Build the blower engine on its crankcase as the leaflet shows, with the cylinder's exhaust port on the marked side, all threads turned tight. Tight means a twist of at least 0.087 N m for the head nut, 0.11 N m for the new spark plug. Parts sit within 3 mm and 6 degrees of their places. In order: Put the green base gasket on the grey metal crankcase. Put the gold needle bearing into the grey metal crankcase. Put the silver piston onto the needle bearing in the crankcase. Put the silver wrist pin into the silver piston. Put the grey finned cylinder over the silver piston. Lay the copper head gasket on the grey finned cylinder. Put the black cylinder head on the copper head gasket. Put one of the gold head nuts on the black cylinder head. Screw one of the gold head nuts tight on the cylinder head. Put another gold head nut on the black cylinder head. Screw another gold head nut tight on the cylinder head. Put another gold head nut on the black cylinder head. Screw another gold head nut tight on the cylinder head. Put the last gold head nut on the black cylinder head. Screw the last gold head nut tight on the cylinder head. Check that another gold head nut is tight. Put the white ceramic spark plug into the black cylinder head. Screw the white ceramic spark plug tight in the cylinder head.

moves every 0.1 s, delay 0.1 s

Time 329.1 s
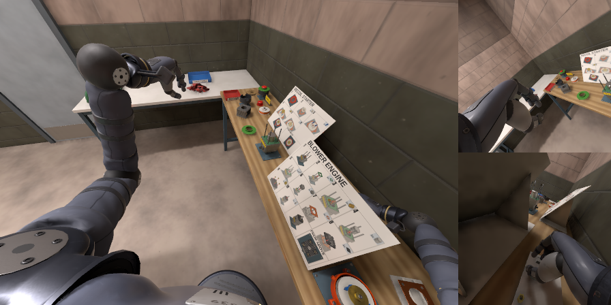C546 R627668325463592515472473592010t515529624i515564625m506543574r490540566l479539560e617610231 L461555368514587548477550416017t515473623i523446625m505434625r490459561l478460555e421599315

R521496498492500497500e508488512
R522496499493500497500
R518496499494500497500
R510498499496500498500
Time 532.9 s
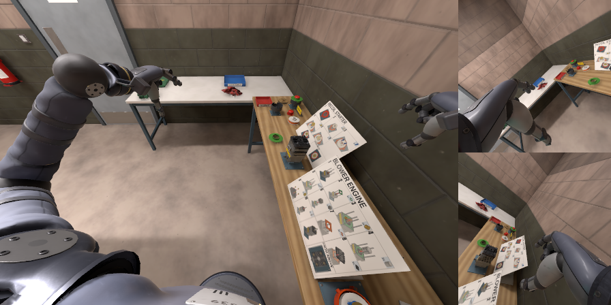C546 R610560327512589545521454586050t515502624i515592625m506543574r490540566l478539559e639560222 L453560365517588544469547417096t515513623i524394624m506394626r490460566l478461560e382579293

R533538493493495501500t501512484i501488483
R535540493492495501500i501490485
R535541494492494501500t501511491i501491492
R534541495492494501500t501511496i501490498
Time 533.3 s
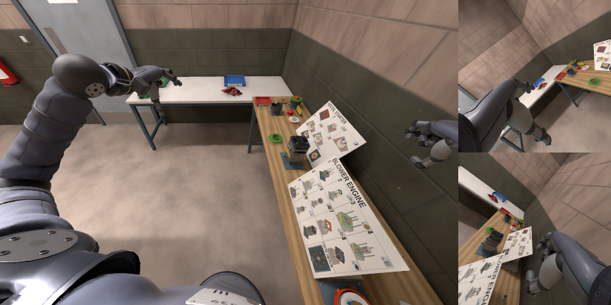C546 R625578324508593535514464592030t516516609i516577609m506543574r490540566l478539559e638558210 L453560365517588544469547417096t515513623i524394624m506394626r490460566l478461560e382579294

R534541494492495500500t501507499
R534541494492495500500t501508499i501495500
R533542494492495501500t499499500i500499499l501500500
R530543494493495501500t499498499i500497499m500500499r500500498l501500499
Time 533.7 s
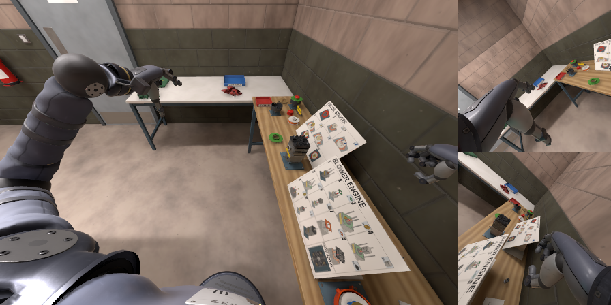C546 R640596321504597524507476597015t517526607i517568608m506543574r490540566l478539559e638557206 L453560365517588544469547417096t515513623i524394624m506394626r490460566l478461560e382579293

R526542495493495500500t499500500i500498500m500501500r501500500l501500500
R523540495494496500500t500503500r500500501 L500500500
R520539496495496500500t501504500m500500501r500500501l500500501
R518539496495496500500t500501499i500498499
